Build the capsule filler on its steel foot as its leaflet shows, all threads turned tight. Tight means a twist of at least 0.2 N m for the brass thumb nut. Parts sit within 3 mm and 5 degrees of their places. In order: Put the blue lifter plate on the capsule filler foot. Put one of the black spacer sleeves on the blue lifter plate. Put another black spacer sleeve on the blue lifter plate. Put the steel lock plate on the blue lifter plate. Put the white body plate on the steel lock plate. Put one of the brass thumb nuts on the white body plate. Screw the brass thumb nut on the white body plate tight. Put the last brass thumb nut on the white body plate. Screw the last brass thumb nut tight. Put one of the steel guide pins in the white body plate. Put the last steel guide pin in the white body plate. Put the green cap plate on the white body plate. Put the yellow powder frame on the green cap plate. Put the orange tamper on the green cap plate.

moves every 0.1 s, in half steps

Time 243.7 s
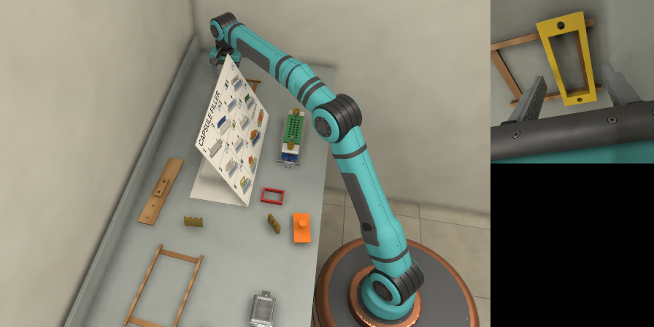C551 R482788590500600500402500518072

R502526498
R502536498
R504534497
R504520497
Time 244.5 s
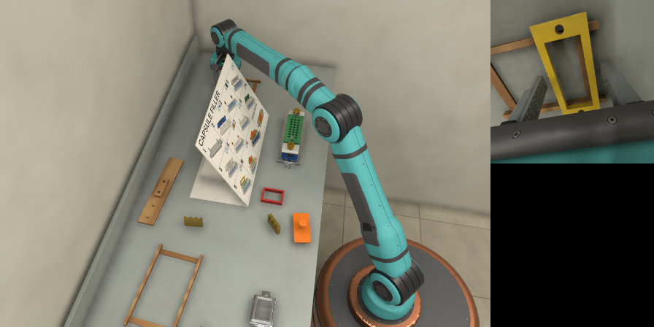C551 R482795590500600500402500518062

hold
R502496498
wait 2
R502470498500500502500
R504440499
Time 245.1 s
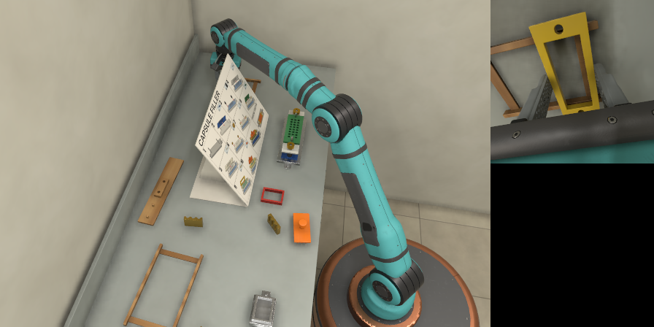C551 R482794590500600500402500518055

R520406496
R539394493
R573404488
R601426485
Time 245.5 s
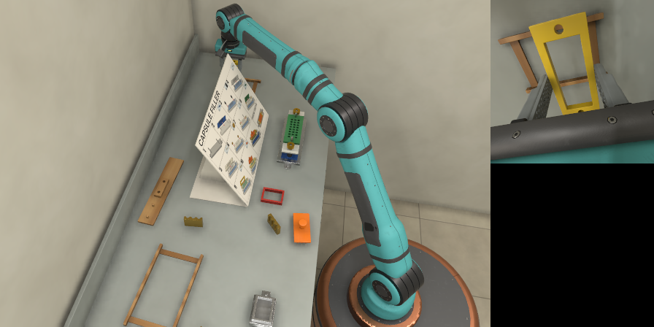C551 R490778589499600500402499518055

R622450477
R629462470
R631472459
R627476448
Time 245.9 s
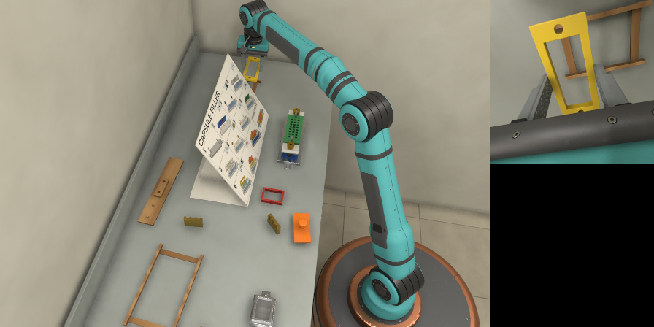C551 R510772584499600500402499518055

R617480431
R606482415
R589486398
R574488384
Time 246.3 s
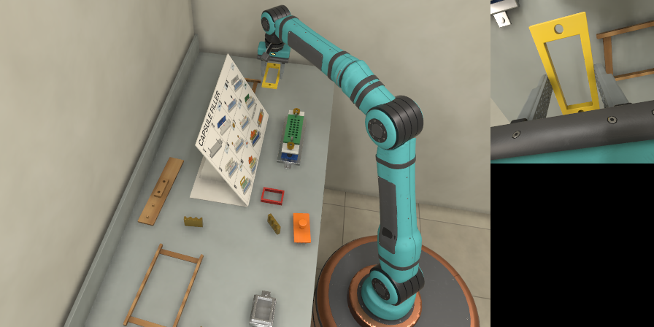C551 R527770570499600500402499518055

R560490375
R551490370
R544490368
R541492368
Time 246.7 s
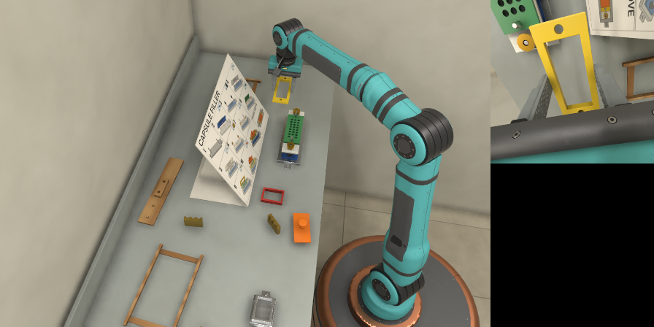C551 R535769549499600500402499518055

R538496367
R536500367
R533510370
R531520380
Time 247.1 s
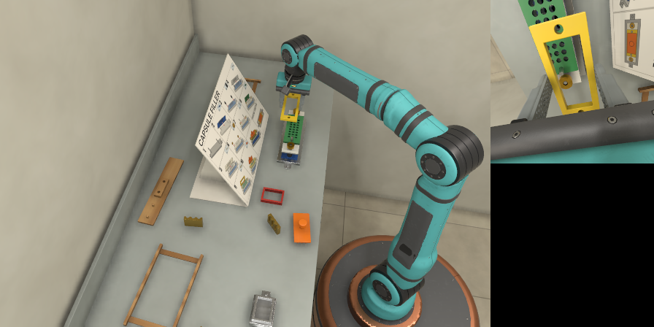C551 R540770530499600501402499518055

R524530408
R517534440
R509526470
hold
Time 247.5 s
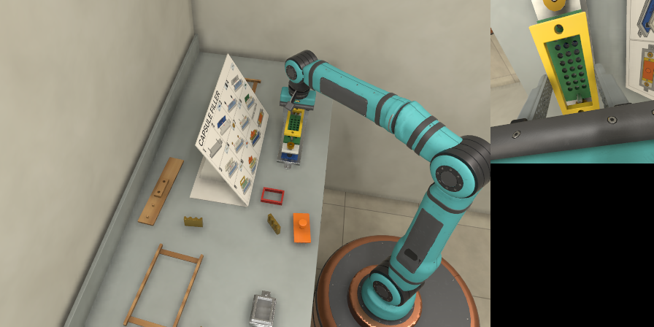C551 R543775518499600500402499518055

hold
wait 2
R502500498
R502504498
R502508498
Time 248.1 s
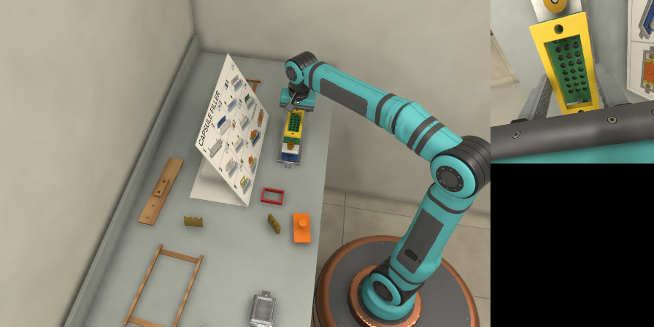C551 R543776517499600500402499518055

R502510498
R502512498
R502512498
R502512500
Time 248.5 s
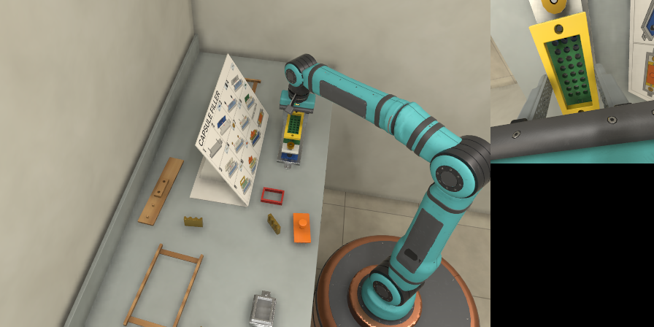C551 R543778517499600500402499518055

R502512500
R504512497
R504512497
R504512497
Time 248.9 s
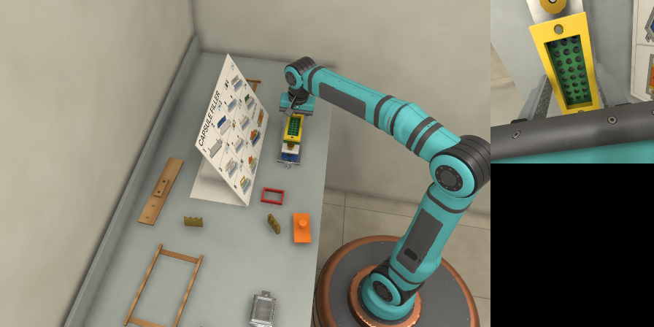C551 R543781517499600500402499518055

R502508498
hold
hold
R502500500500500502511
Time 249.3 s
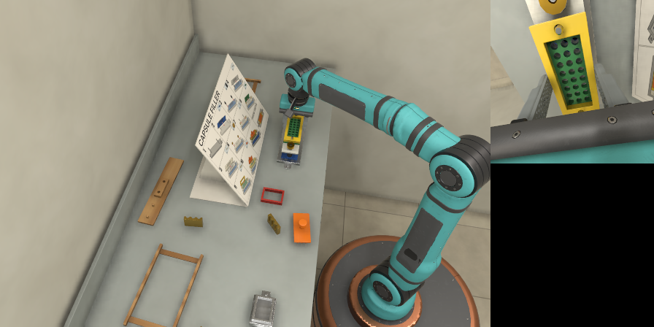C551 R544782517500600500402500518055

hold
hold
hold
hold
hold
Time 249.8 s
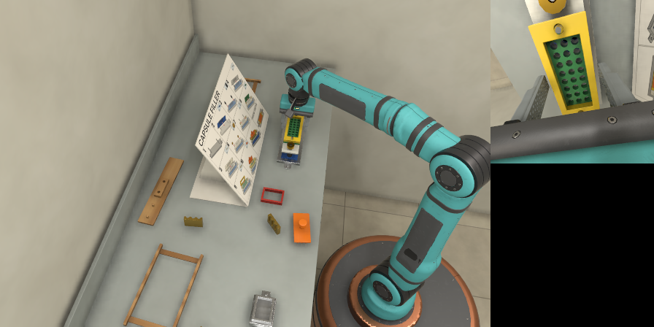C551 R544782517499600500402499518066

R502474489502496500500
R502452475502492500496
R502440445506480499500
R504446414508468499496
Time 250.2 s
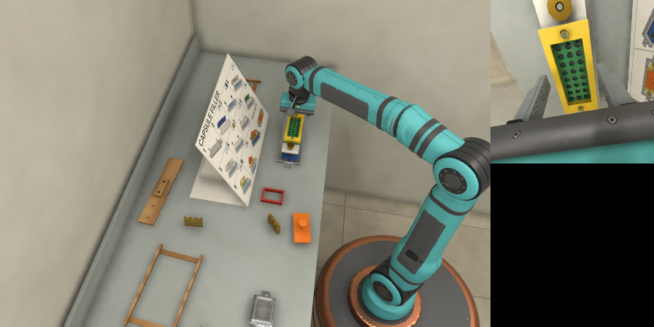C551 R543777514499600501401499514062

R505462392510460499500
R506478383510456501497
R505490382510454502500
R502496382510454502500
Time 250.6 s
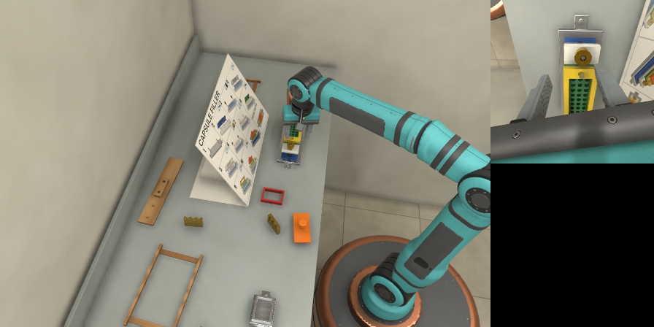C551 R544772498499600506400499493057

R502500382510454503500
R502504381510454504495
R502504379509454504500
R502504381509456505497
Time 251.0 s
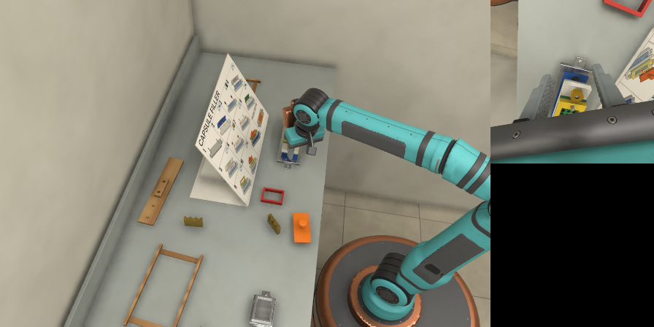C551 R544773479495599512406499467052

R502504380509456505500
R502504382508454506497
R502506380508454507500
R501506380507454507500
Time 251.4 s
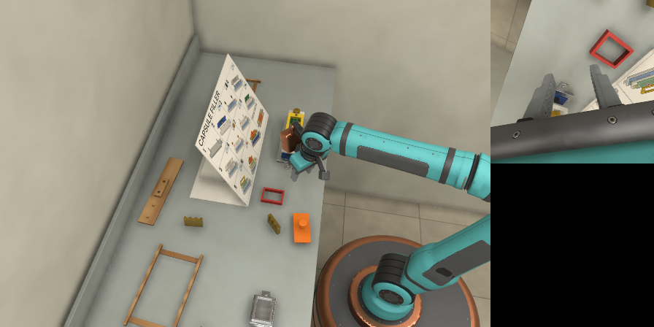C551 R544774456488598516419500441046

R500510378507454508500
R501512381506456508495
R501522384506458508500
R501530391502460509500
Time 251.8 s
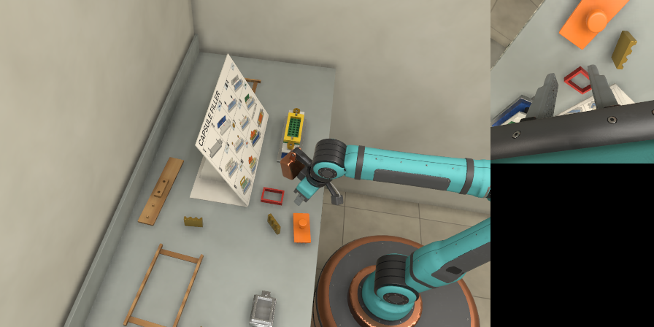C551 R544776436480597517437501422041

R499536413502468509500
R500538441501476504500
R499528469
R499516487
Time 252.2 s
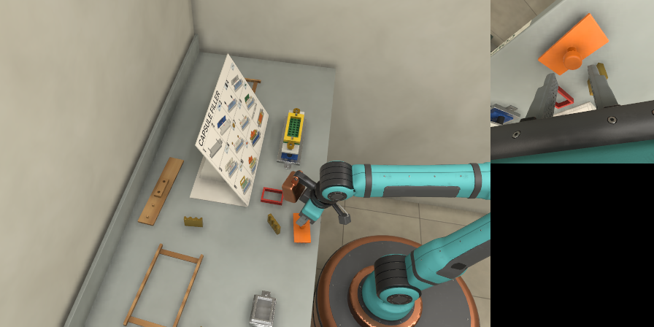C551 R544782425475596515450500413041

hold
hold
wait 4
R501500502
hold
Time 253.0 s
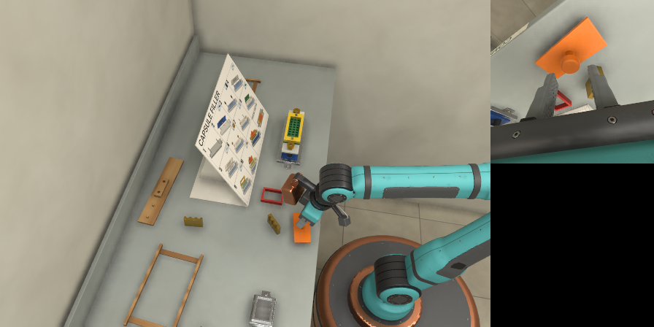C551 R544783424475596514450500413041

hold
hold
R500516500
R500532500
R500542500
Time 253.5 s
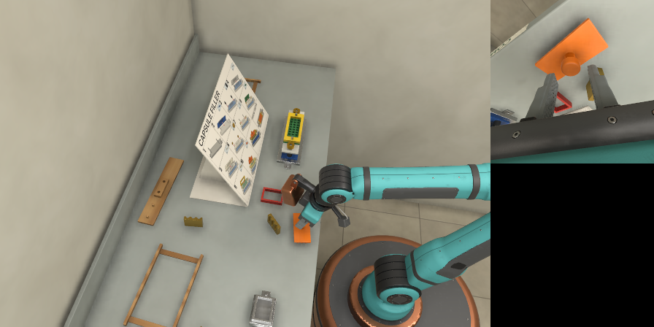C551 R544785424475596514450500413041

R500538500
R500526500
hold
hold
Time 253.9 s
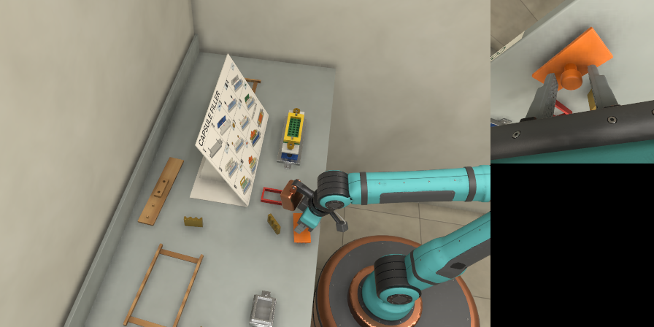C551 R543791424475596514450500413041

R503498501501500502474
hold
hold
hold
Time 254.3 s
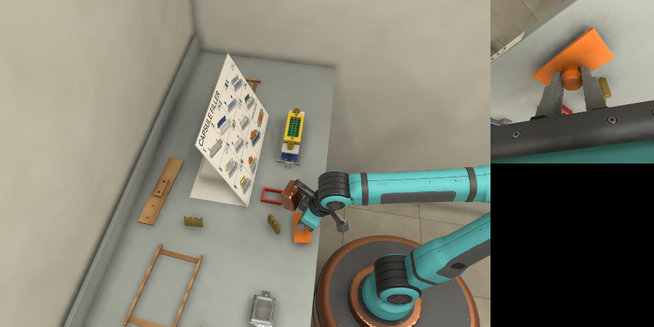C551 R543791424474595515450500413024

R500498500
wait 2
R500468500
R500438504
R501410527
R501402555500502500500
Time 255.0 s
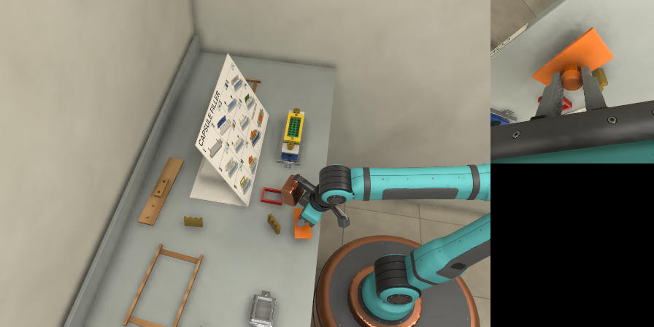C551 R543783426474595515451500413024

R501416587500504500500
R500436613500506500500
R499456630500508500500
R499466640
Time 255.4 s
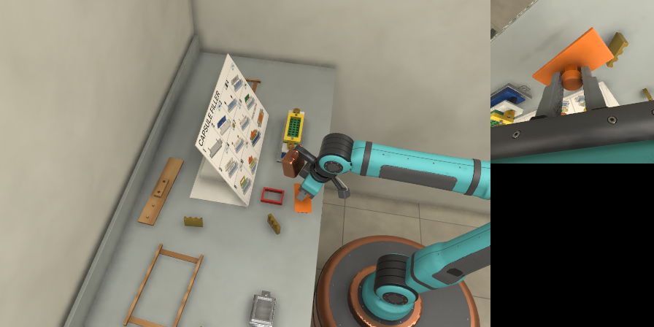C551 R543771442474596514448499414024

R499476645503508501500
R502482647503508501500
R501484648503508501500
R500486648502508499500
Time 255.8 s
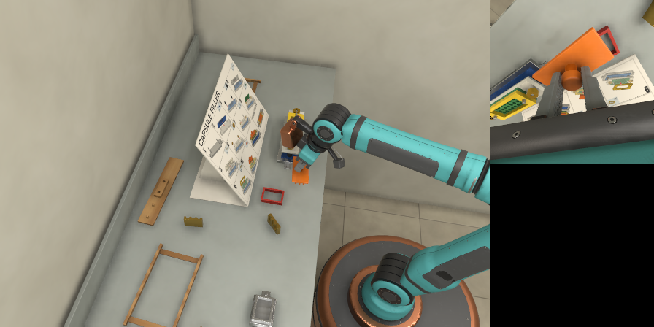C551 R543767465474595515445499417024

R500486649502506499500
R500488650502508499500
R501490650503510501500
R501492648503512500500
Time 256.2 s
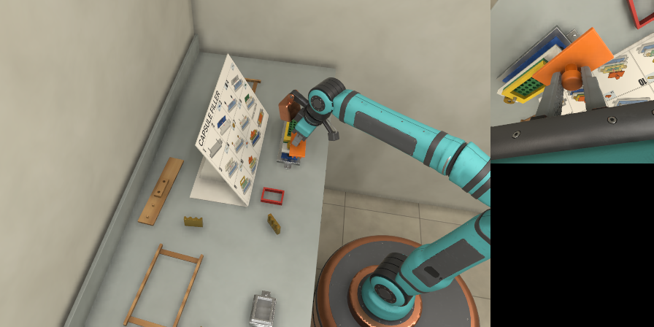C551 R543765490475595517441499419024

R501500645
R501510637
R502522610
R502530577
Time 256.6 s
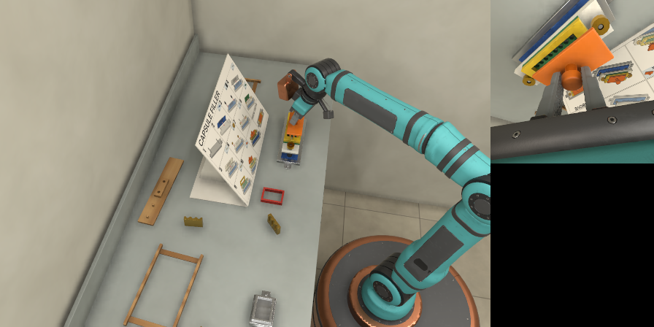C551 R543766512476595518438499421024

R502526542
hold
hold
hold
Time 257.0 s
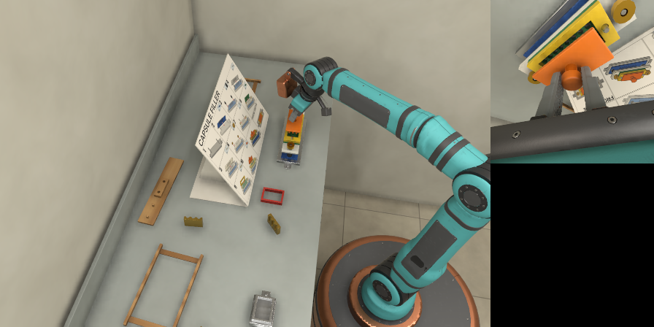C551 R543770518476595519438500421024

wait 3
R502498496
hold
hold
R503496498
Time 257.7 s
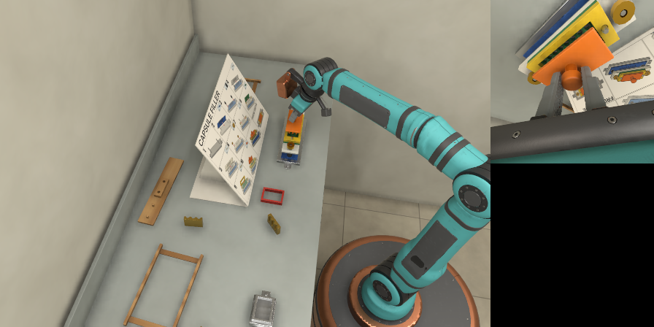C551 R543770518476595518438500421024

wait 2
R502498499
R502502499
R503506498500502500500
R503510498
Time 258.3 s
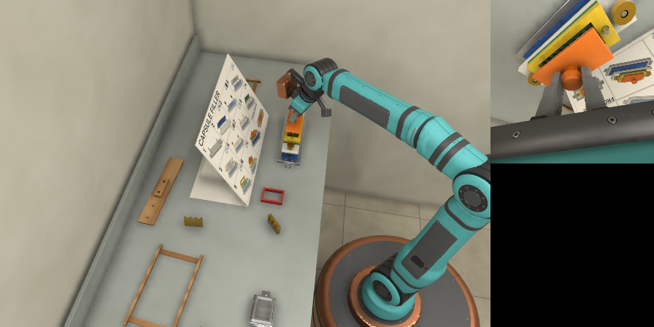C551 R543771518476595519438500422024

R503512498
R502512499
R502512499
R502512499
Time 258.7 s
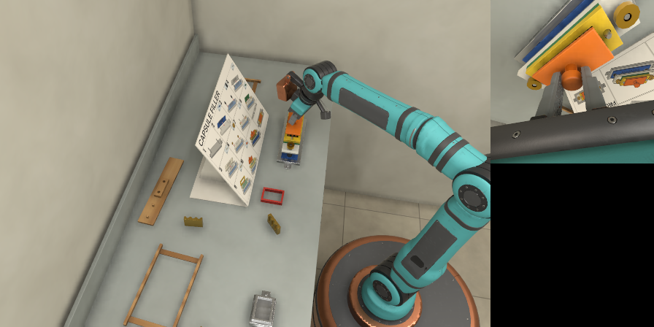C551 R543774518476595519438500422024

R503512498
R503512498
R503510498
R502506499
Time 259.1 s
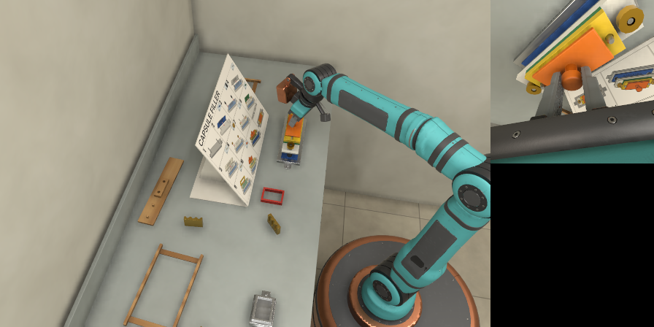C551 R543776518476595519438500422024

hold
hold
R502500499500500500511
hold
hold
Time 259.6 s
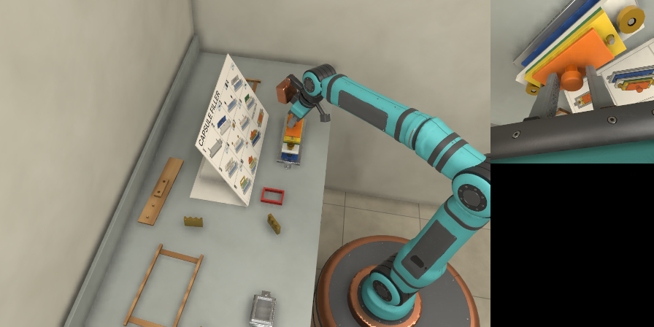C551 R543776518476595519438500422035

hold
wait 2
R502474499501500502504
R503450498501500502515
R508418494
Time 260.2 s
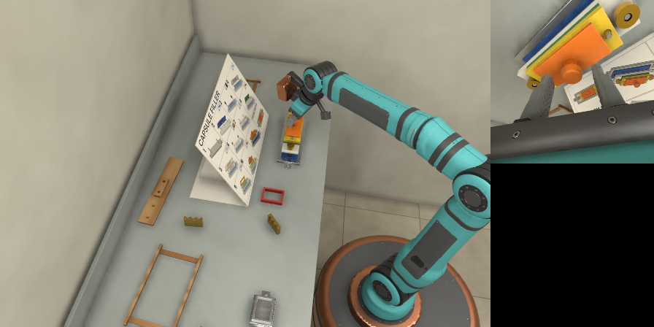C551 R543772518476595519438500422050

R516402488500500500520
R528398478
R539408469500500500510
R541428468
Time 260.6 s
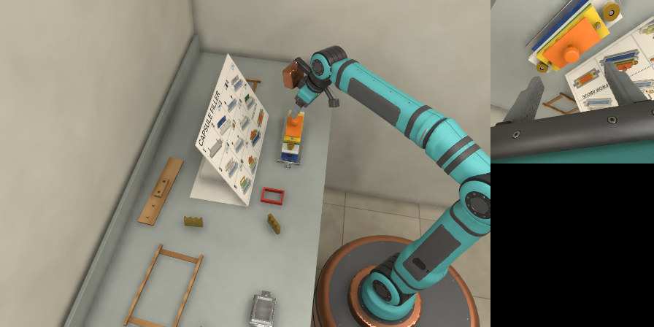C551 R546758515476595519438500422080

R536448471
R522470483
hold
R505494496
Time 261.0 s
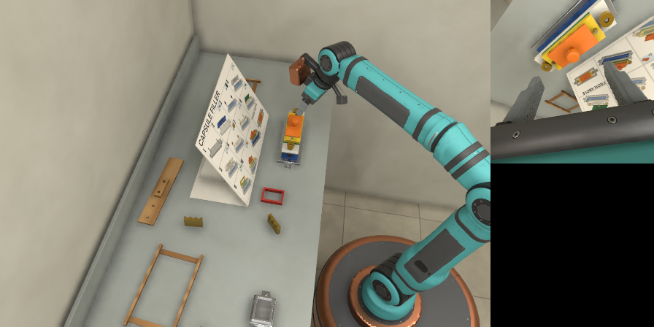C551 R550751511476595519438500422080

hold
hold
hold
hold
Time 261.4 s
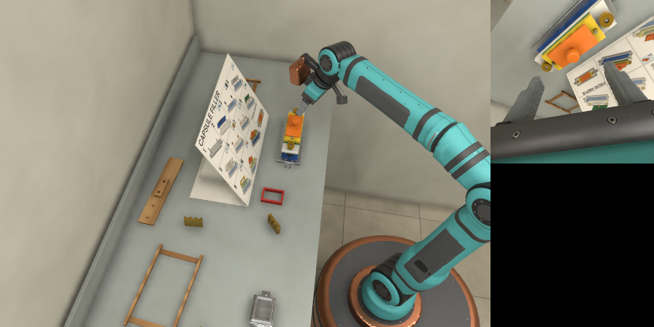C551 R551751511476595519438500422080

hold
hold
hold
hold
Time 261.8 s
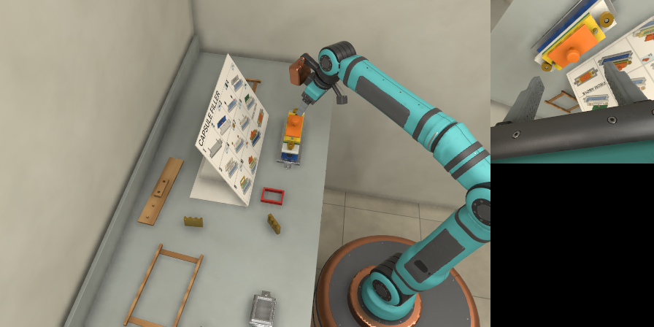C551 R551751511476595519438500422080

done
